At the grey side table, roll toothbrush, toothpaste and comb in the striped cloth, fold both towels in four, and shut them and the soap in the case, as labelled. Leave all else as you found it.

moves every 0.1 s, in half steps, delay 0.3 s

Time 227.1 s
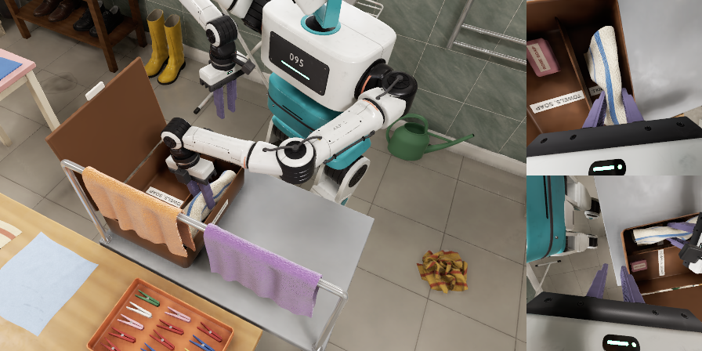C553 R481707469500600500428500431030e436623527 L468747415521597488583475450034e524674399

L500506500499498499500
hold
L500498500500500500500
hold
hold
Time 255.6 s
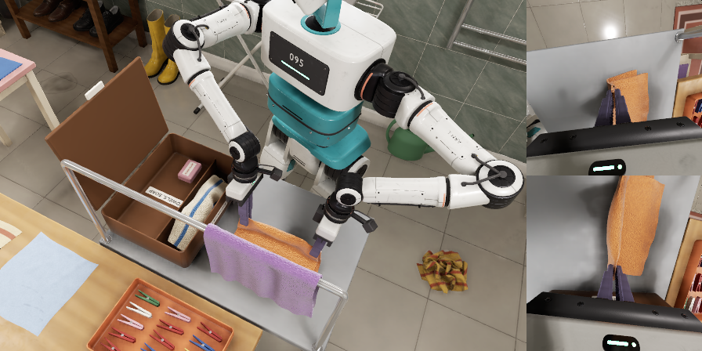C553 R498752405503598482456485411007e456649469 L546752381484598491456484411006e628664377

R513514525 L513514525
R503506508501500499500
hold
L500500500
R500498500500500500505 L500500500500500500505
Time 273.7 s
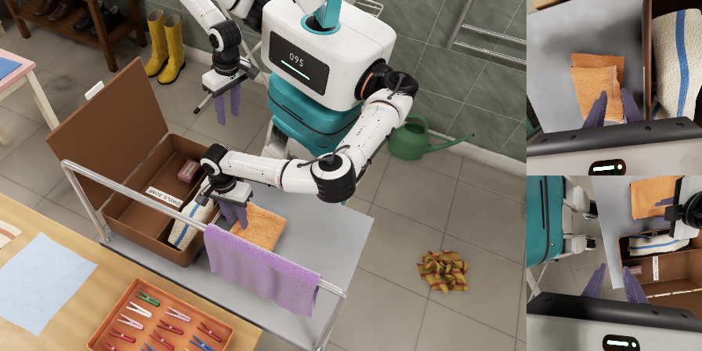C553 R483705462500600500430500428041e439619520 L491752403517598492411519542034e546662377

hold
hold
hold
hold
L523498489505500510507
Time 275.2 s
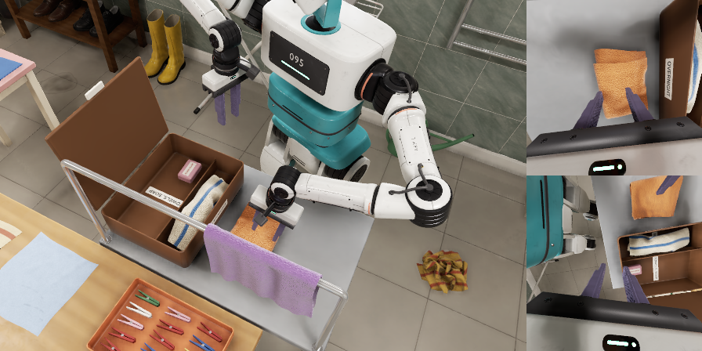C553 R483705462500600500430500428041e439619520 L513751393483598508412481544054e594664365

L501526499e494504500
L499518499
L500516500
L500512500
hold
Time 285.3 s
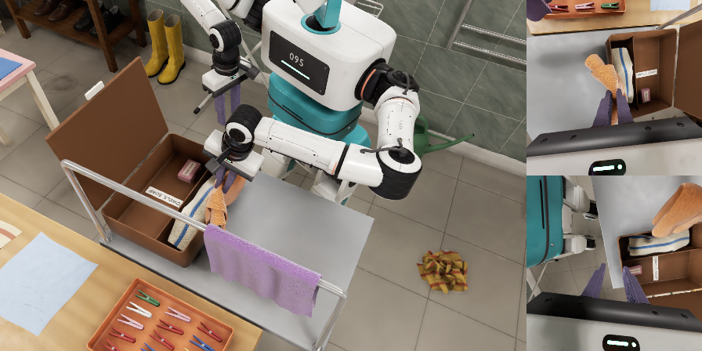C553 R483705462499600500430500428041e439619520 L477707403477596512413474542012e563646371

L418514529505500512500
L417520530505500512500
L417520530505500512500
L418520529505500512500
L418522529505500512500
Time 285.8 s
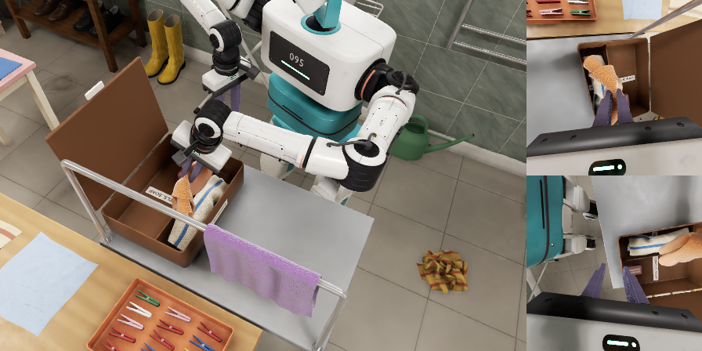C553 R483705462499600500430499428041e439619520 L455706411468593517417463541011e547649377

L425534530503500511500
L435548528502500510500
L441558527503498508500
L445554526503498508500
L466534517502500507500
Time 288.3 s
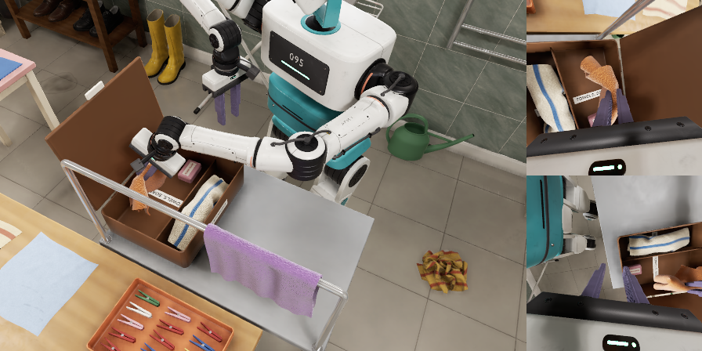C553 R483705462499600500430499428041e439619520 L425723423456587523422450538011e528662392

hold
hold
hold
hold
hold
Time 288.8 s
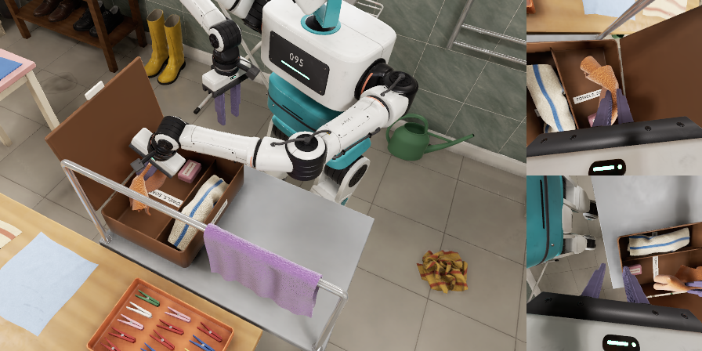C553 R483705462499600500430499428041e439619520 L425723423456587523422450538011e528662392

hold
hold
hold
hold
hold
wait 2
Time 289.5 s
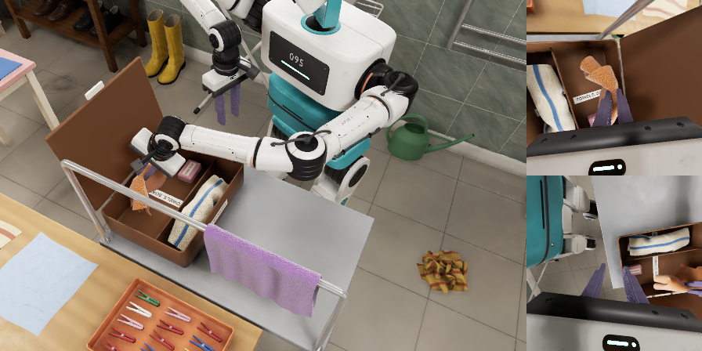C553 R483705462499600500430499428041e439619520 L425723423456587523422450538011e528662392

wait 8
L514486494497496492500
L528474487495490482500
L533470487494488476500
L533472487494488476500
L533472484493488475500
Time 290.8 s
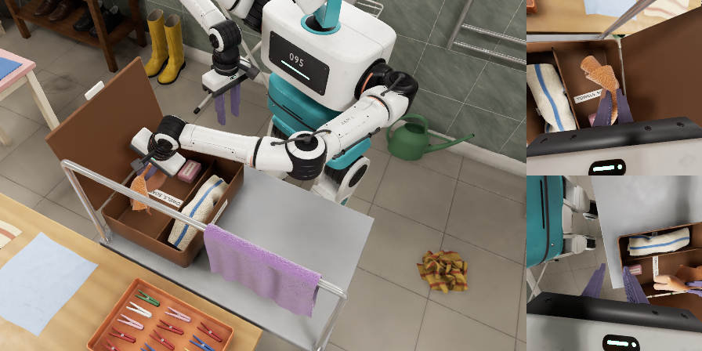C553 R483705462499600500430500428041e439619520 L427721422459589520419454537011e528659393

L532474485494488476500
L525482490498480482500
L517492493501472487500
L511500497502468489500
L510500495501466490500
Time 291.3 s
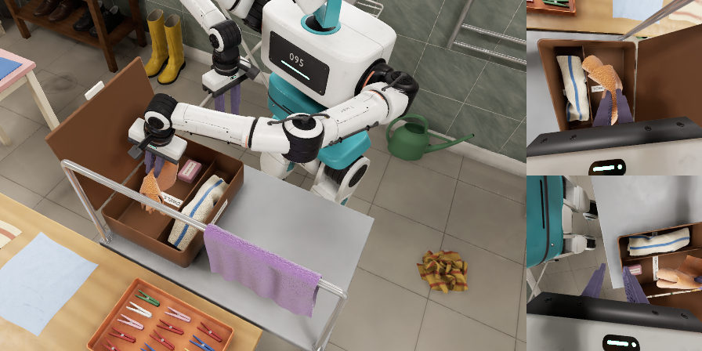C553 R483705462499600500430500428041e439619520 L436714418477597512408474529011e525651397

L510500495501466490500
L510498495501468490500
L510498495502468491500
L510500495502466491500
L511500497502466491500
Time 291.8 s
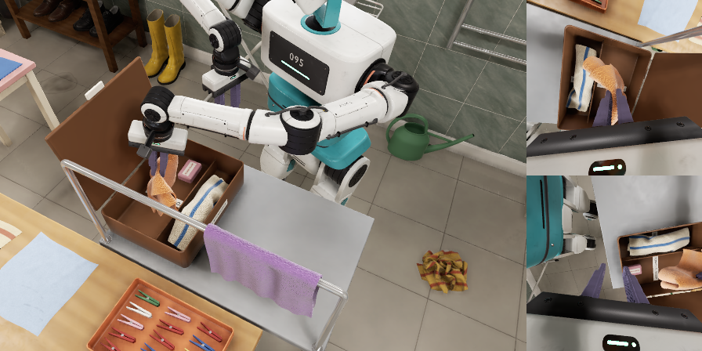C553 R483705462499600500430499428041e439619520 L439713417484598507401484500011e523650400

L510498498502468491500
L510498498502468491500
L510500495502466491500
L505500497503466494500
L503500500501464496500
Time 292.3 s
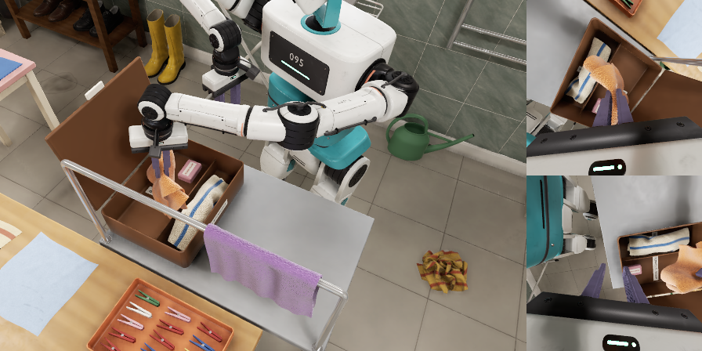C553 R483705462499600500430499428041e439619520 L441713416490599505405492470011e522649402

L501500501501464499500e501490501
L500498500501464499500
L500498497501462499500
L501500499503462497500
L500500500501464499500
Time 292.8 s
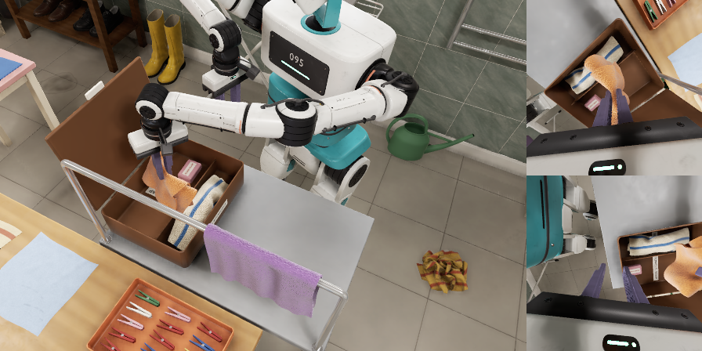C553 R483705462499600500430499428041e439619520 L443713416492600504419496442011e522647403

L500500500501464499500
L501500501501464499500
L501500499501466499500
L501500499501478499500
hold
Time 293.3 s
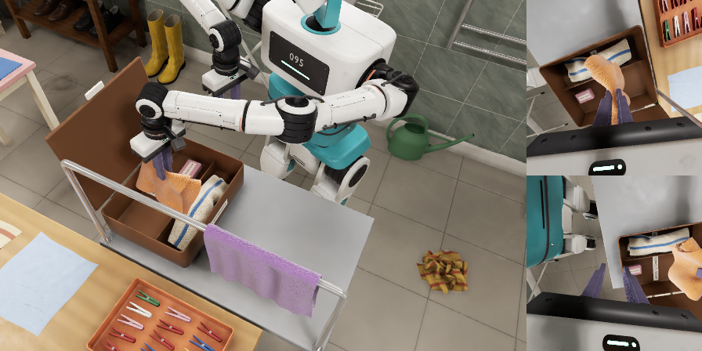C553 R483705462499600500430499428041e439619520 L443713416493600503443499418011e522647403

hold
L500500500501498501500
hold
L500498500500486500500
L500498500501472499500
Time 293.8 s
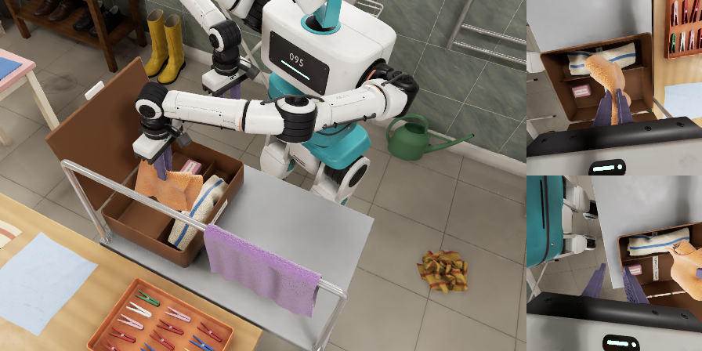C553 R483705462499600500430499428041e439619520 L443713416494600503454500411011e522647403

L500500500503464497500
L500500500503462497500
L500500500501462499500
L501500499501464499500
L501500499501464499500
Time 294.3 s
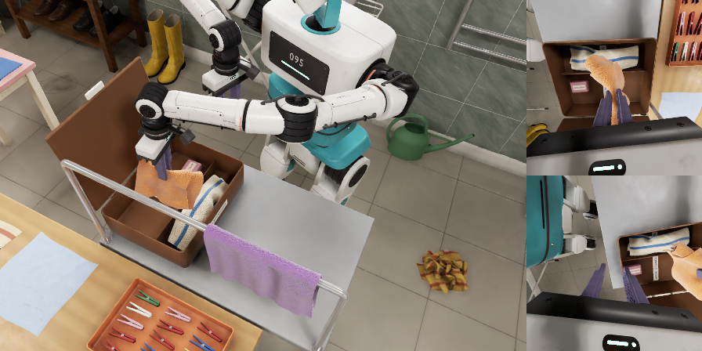C553 R483705462499600500430499428041e439619520 L443713415494600503472501404011e522646404

L501500499501462499500
L497500500503464500500
L496500502503464500500
L493502502506464500500
L492502503504464501500
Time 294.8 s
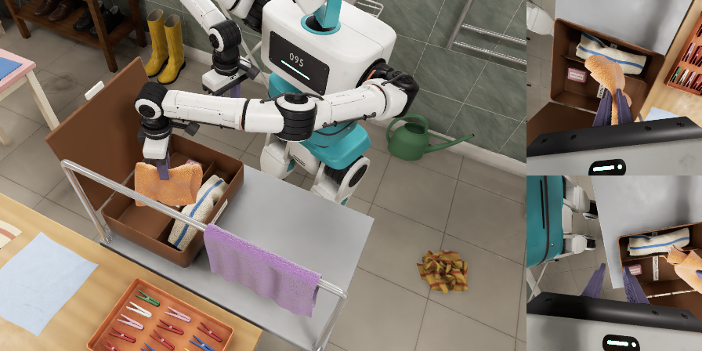C553 R483705462499600500430499428041e439619520 L443713415494600503506503400011e522646404

L493502505504464501500
L493500505504466501500
L493500502504466501500
L493502502504464501500
L493502502504464501500
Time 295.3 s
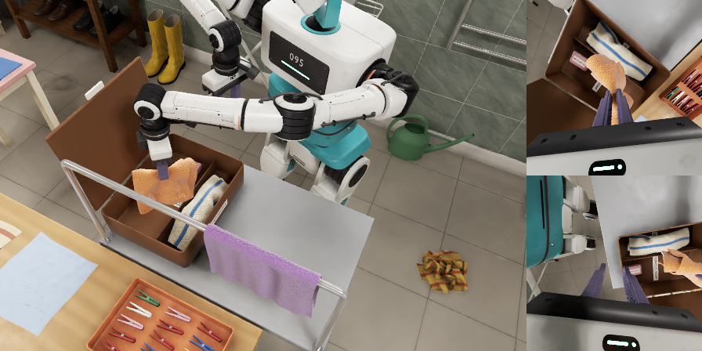C553 R483705462499600500430499428041e439619520 L441713416493600504538507408011e521646405

L492500500504464501500
L490500502504464501500
L492502503504464501500
L495502503504466501500
L493500502504466501500
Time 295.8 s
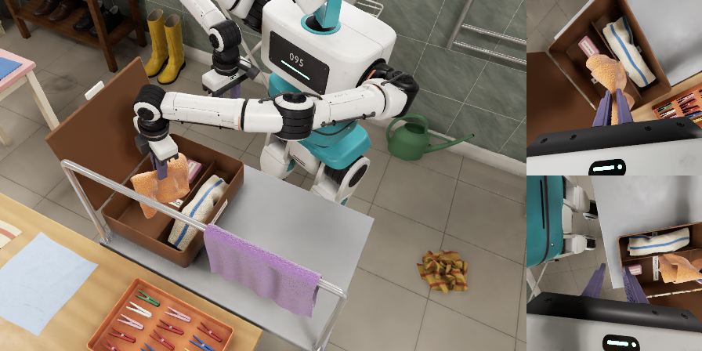C553 R483705462499600500430499428041e439619520 L439714417490599506565511425011e521646405

L492500500504464501500
L492502503504464501500
L482516508504476504500
L465534515506490508500
L458546516508498512500
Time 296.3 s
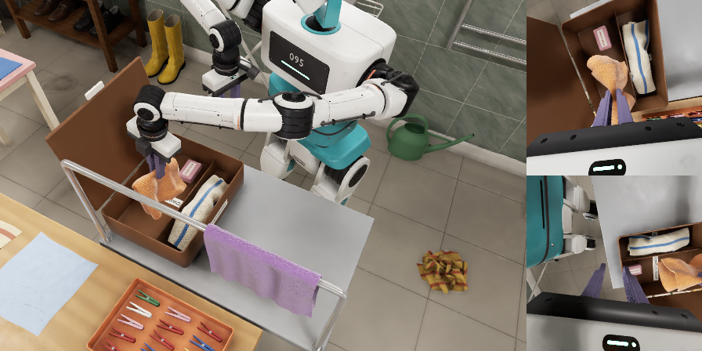C553 R483705462499600500430499428041e439619520 L437714417487599506586514450011e521646406

L457546518506500514500
L471528512
L488510505
L497500500500498503500
hold
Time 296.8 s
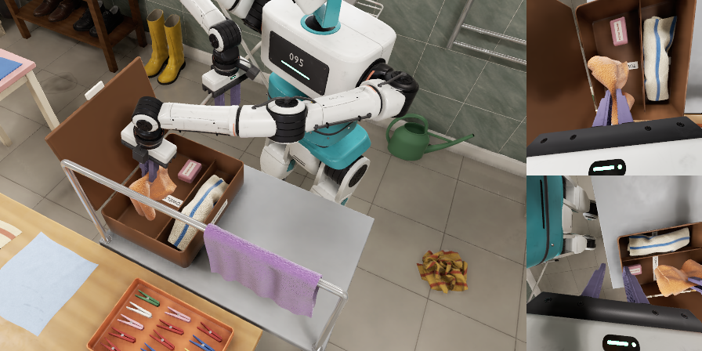C553 R483705462499600500430499428041e439619520 L428724421479597510587523457011e517654410

L500498497
L500498500501500501500
hold
L500500500
hold
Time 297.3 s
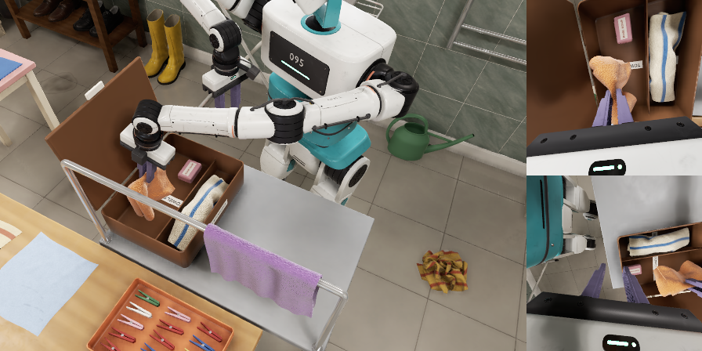C553 R483705462499600500430499428041e439619520 L428724421478597510587524457011e517654409

hold
hold
hold
hold
hold
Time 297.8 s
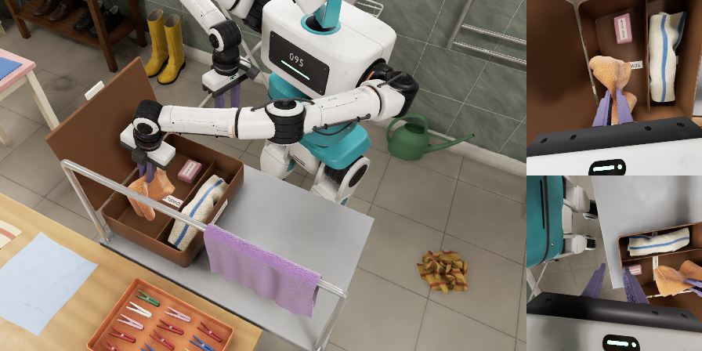C553 R483705462499600500430499428041e439619520 L428724421478597510587524457011e518654409

hold
hold
L497500500502500504500
L486502504506500514500
L474504509513500522500
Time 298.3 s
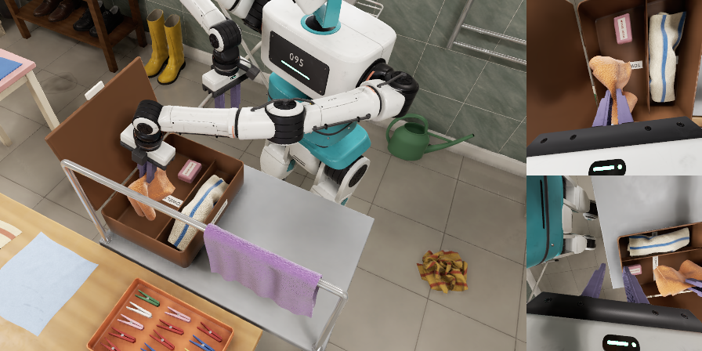C553 R483705462499600500430499428041e439619520 L428724421478597510587524457011e518654409

L471506512514500526500
L471506512513500528500e523510459
L475510510513498525500e519512466
L478516510511498521500
L479518508510500519500
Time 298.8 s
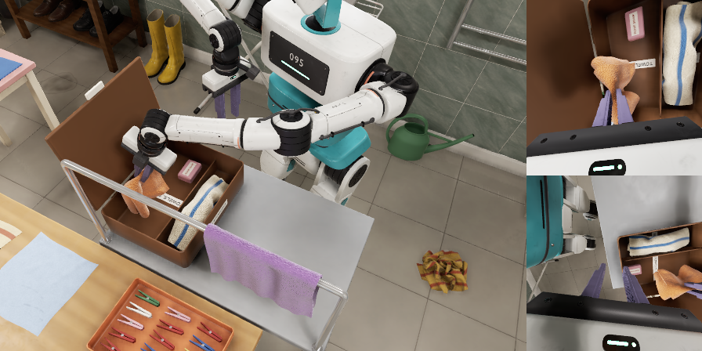C553 R483705462499600500430499428041e439619520 L422726424461590518581543460011e522656400

L481520507508500518500
L487530502505500512500
L494538497505500507500
L507534493502500504500
L516524491
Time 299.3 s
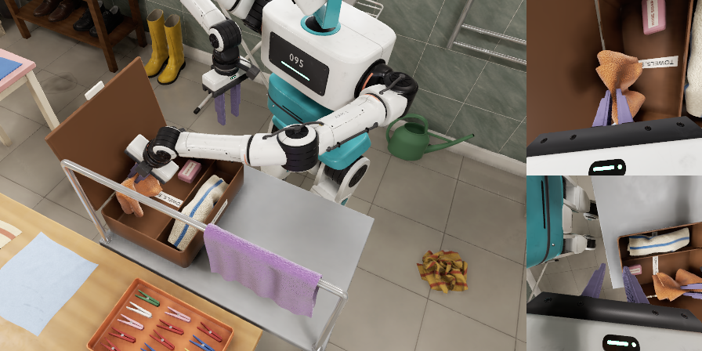C553 R483705462499600500430499428041e439619520 L417731426448582525573558464011e525662396

L519520490
L519520490
L526520489
L533518487501502499500
L536518484
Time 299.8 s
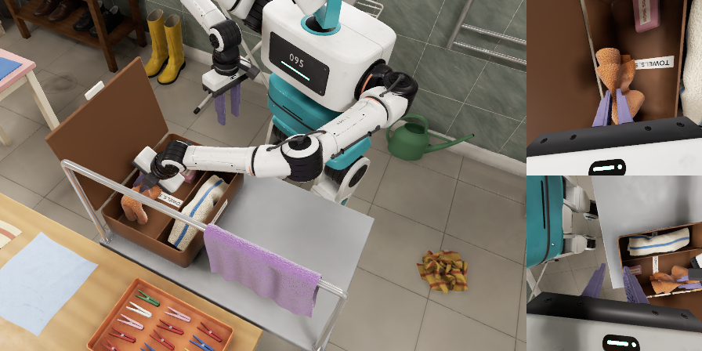C553 R483705462499600500430499428041e439619520 L421739423447581525572559464011e528666392

L536518484500500497500
L535516485
L536514487499500499500
L535514485
L535512485500500497500
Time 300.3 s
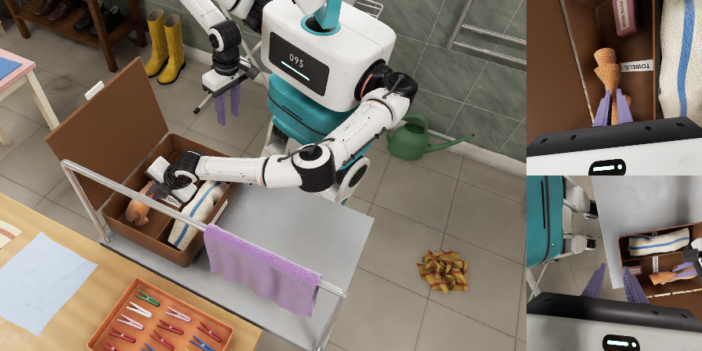C553 R483705462500600500430500428041e439619520 L430744419448582525573558464011e535665386

L536512484
L534510483498500496500
L522506490
L508502497
hold
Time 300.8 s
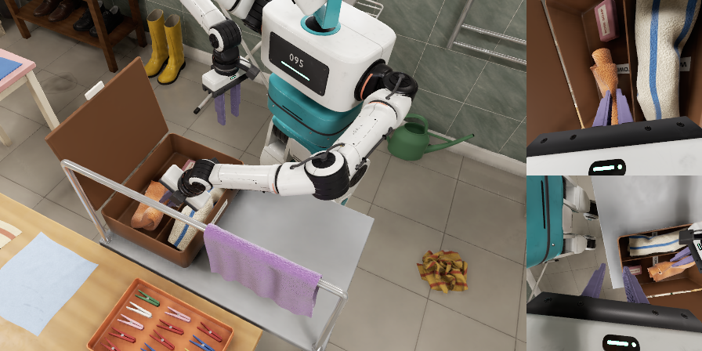C553 R483705462500600500430500428041e439619520 L440747415450583524575555463011e541664380

hold
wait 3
L489514506
L479528511
L477530511
L478522510499500499500
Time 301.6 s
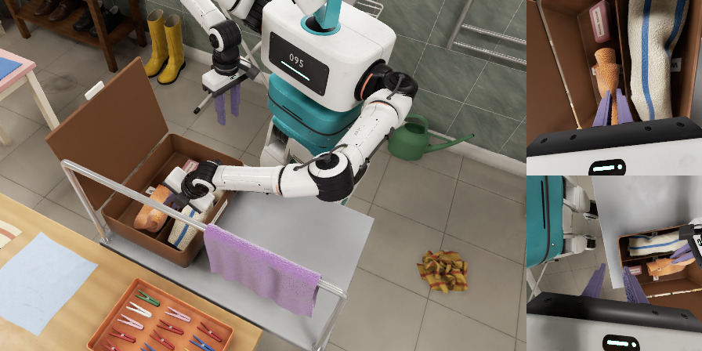C553 R483705462499600500430499428041e439619520 L440748414451584524575555463011e541665380

L481516510
L484516509
L488510505
hold
hold
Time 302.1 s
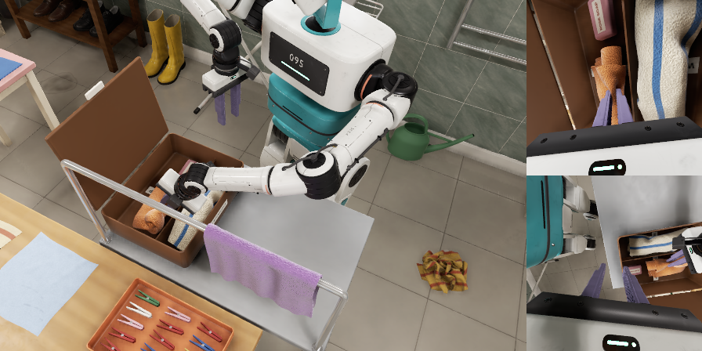C553 R483705462499600500430499428041e439619520 L435754417452584524576554463011e535670386

hold
L501500499499500499500
L505498497
L510496495498500496500
L512494492498500496500
L512494492498500496510
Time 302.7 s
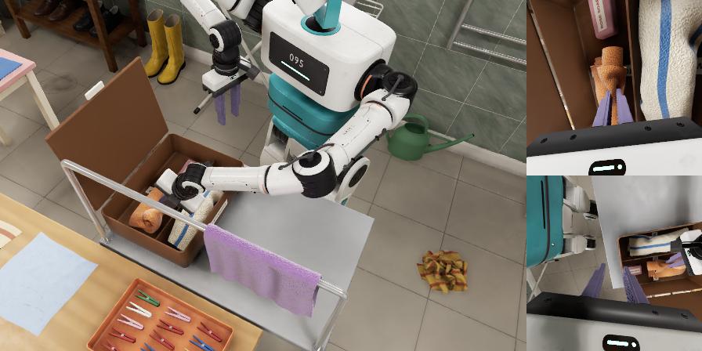C553 R483705462499600500430499428041e439619520 L434755418452585523576553462011e534670386

L508496497497500495500
L501496501497500495512
L496496502497500495500
L496498502498500493511
L496498502498500493500
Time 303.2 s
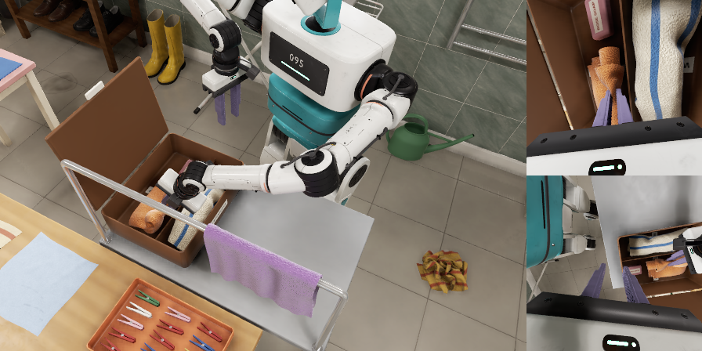C553 R483705462499600500430500428041e439619520 L437753417455587521578549461023e534667386

L499496501497500495503
L503486497495500493500
L510476495495500493503
L512470495497500492500
L512470495497500492503
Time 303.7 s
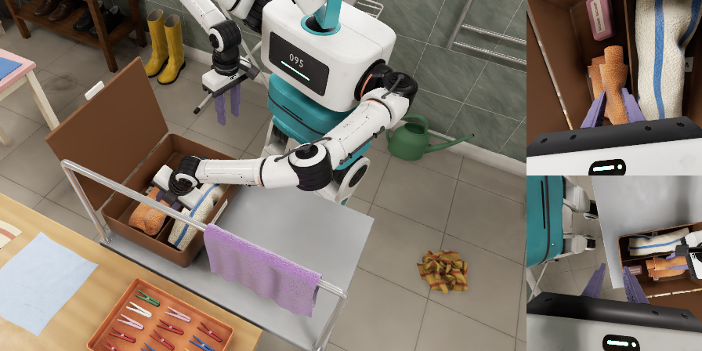C553 R483705462499600500430499428041e439619520 L436752417461590519581544460037e531666389

L501470501495500490500
L490468505494500489503
L483468507494500486500
L485470508495500488500
L493482505
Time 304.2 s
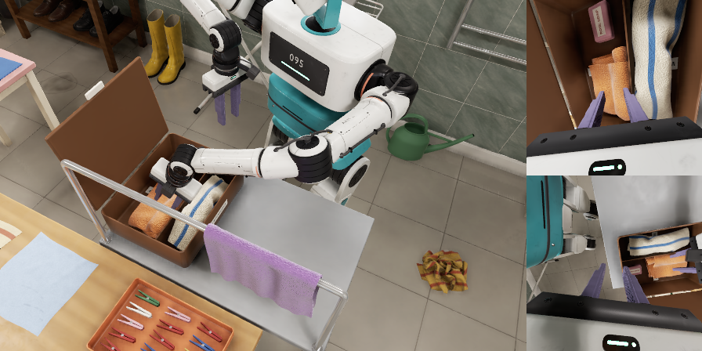C553 R483705462499600500430499428041e439619520 L438744416468594515584535459047e529659391

L497494500499500499500
hold
L500500500
hold
L499504499500500500483
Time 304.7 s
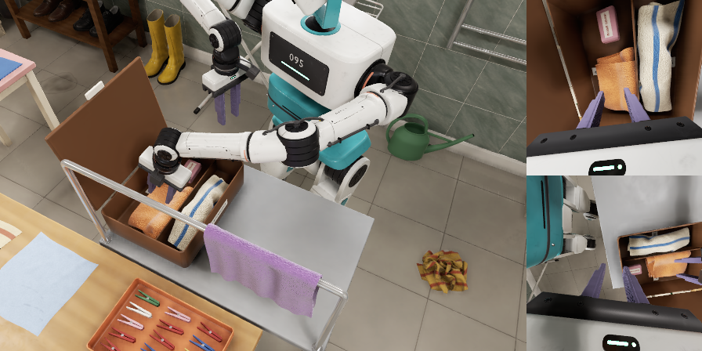C553 R483705462499600500430499428041e439619520 L435739417475596512586528458047e525658397

L496520499500500503500
L490538502503500505466
L489546501505500507500
L489544501505500510475
L492542500503500508500
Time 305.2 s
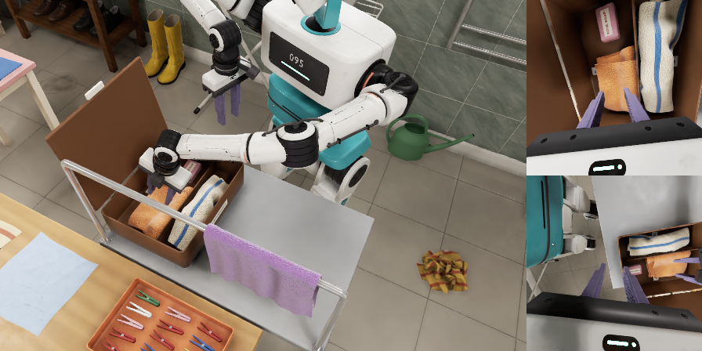C553 R483705462499600500430499428041e439619520 L434743417473595513585530458036e524661397

L496538502503500505500
L496536502502500504500
L497534500502500504500
L497522503
L500506500499500501503
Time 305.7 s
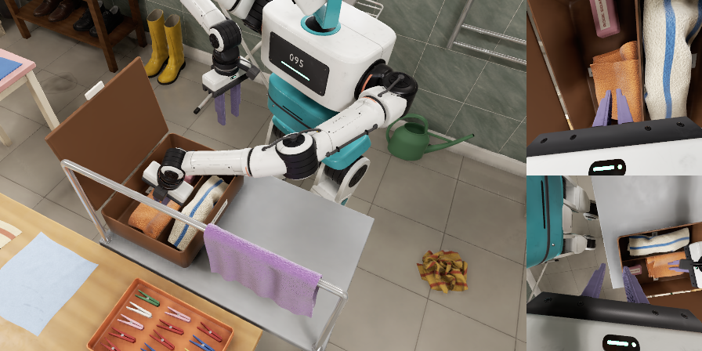C553 R483705462499600500430499428041e439619520 L432755417467593516584536459011e525669396

hold
L500500500500500500500
hold
L499502501500500500503
L500502500500500500496
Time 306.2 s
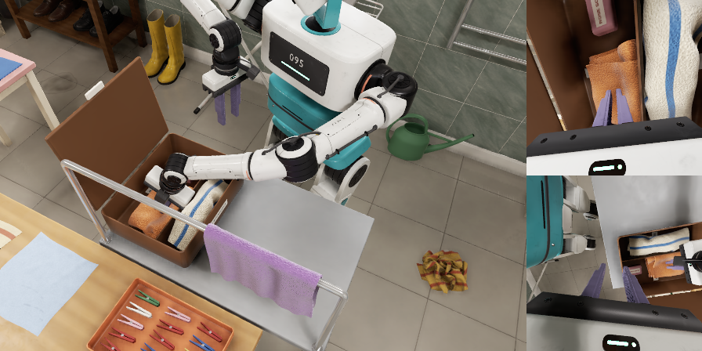C553 R483705462499600500430499428041e439619520 L432757418466593516583538459011e525670396

hold
L500500500
hold
hold
hold
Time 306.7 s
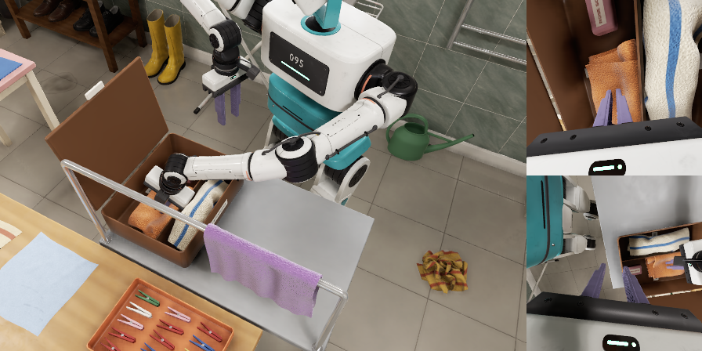C553 R483705462499600500430499428041e439619520 L432757418466593516583538459010e525670396

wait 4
L500502500
hold
hold
hold
L499500501
L495500503
L490500505
L490500505
L492500503
L492500503
L490498505
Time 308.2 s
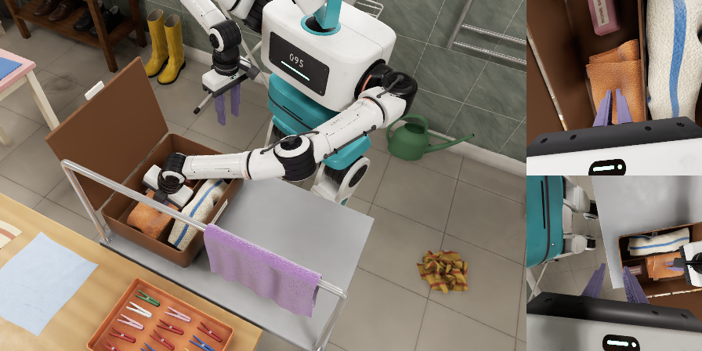C553 R483705462499600500430499428041e439619520 L430757418466593516583538459010e524671398

L490498505
L492500503
L492500503
L493500505
hold
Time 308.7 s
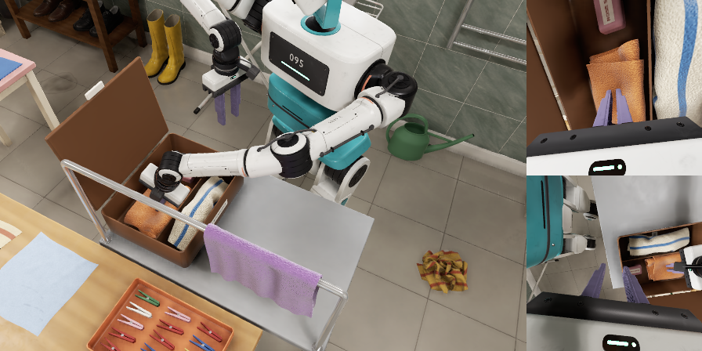C553 R483705462499600500430499428041e439619520 L428757419466593516583538459010e522672401

hold
hold
L513472498498500496504
L522444496495500490507
L527432494495500488500
L528436498495500488510
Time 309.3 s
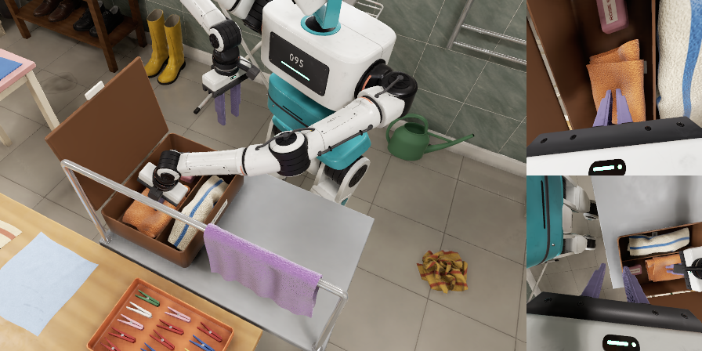C553 R483705462499600500430499428041e439619520 L428757420466593516583537459010e522670401

L528434498495500488500
L531436495497500489504
R497492497497498500500 L546444488495506490500
R494484492 L563454481493512493504
R492480491496496502500 L570458479494514495500
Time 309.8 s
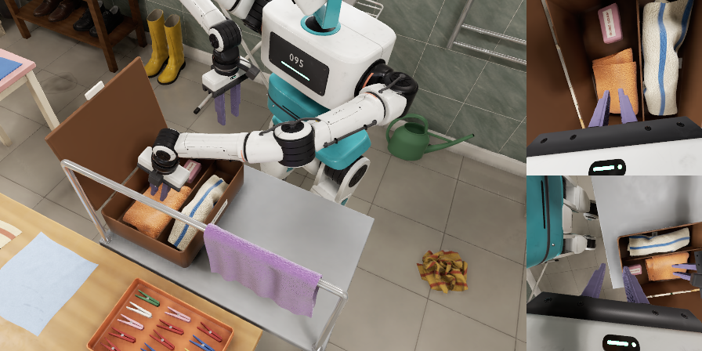C553 R483705462500600500430500428041e439619520 L435738419476596511587526457024e524656398

R494482489496496502503 L571460478494514495504
R492482491496496502500 L571460478493514493500
R492482491496496502500 L571460478493514493504
R494482492496496502500 L571460478494514495500
R494482492496496502500e503490508 L571460478495512493504e551460476
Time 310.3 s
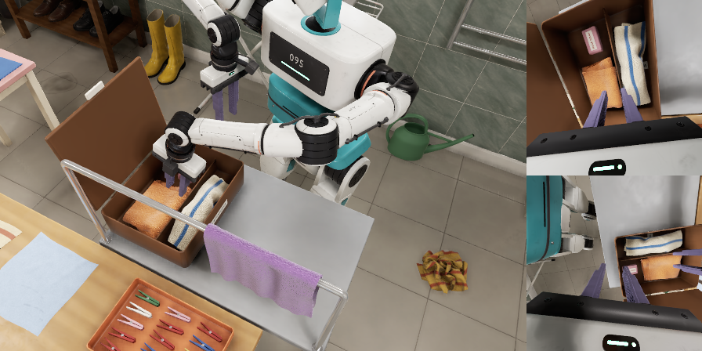C553 R481701460499600496432497426042e439619523 L452726414482598507583519447032e536644387

R492482491496496502500 L571460478494512492500e550462480
R492482488494496500504 L570460476493516493503
R495478482493496502500 L567462476490522496500
R497474473492496503500 L564462474489528498503
R498472469490494505500 L562462472489532498500
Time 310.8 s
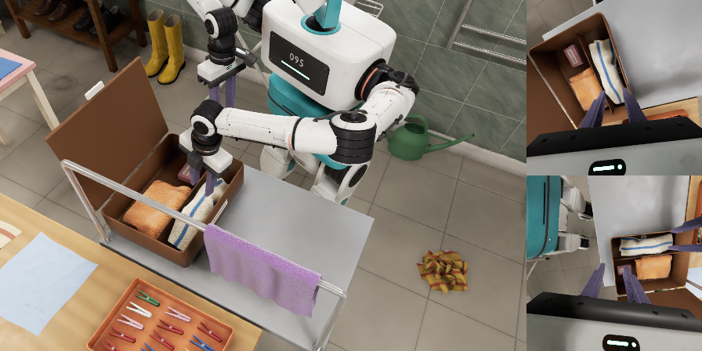C553 R479696457498600492435492424048e440618525 L472715408488599502576511436043e551634380

R497474468490494505504 L562464472487532499503
R497474468490494505500 L561464474486532498500
R497472468490494505500 L561462474486532498503
R497472470490494505500 L561462471487532499500
R498474472492496503500 L558466474489530498500
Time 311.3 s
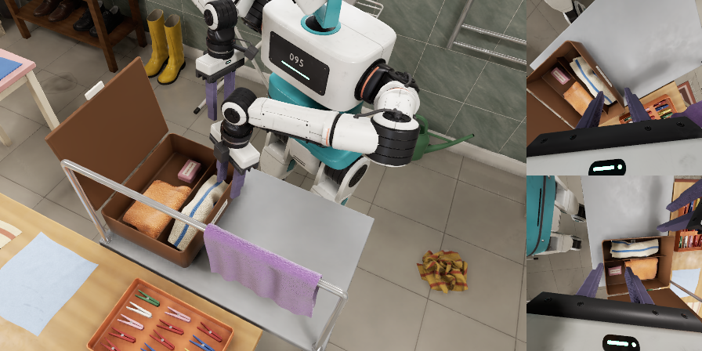C553 R478689450495599484439484422052e441616524 L489704400488599494556502417049e568629375

R499484480494498500500 L535480485494518497500
R498494493497498500503 L510494495499506499500
hold
hold
hold
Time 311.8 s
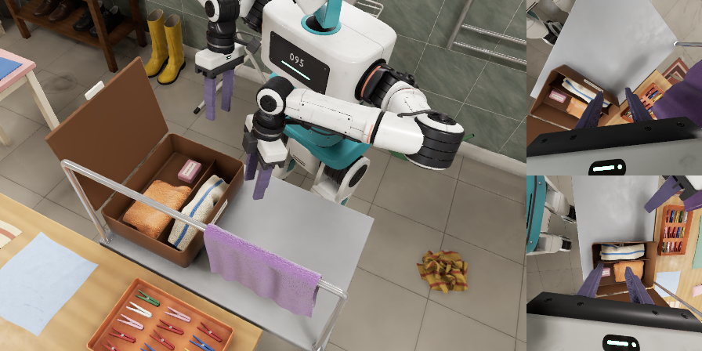C553 R478683443493597477443477421052e442615522 L502696394486598488534494406052e581628373

R500502500500500500503
hold
hold
hold
R499488486496498502500 L526484489494514500503e531492501
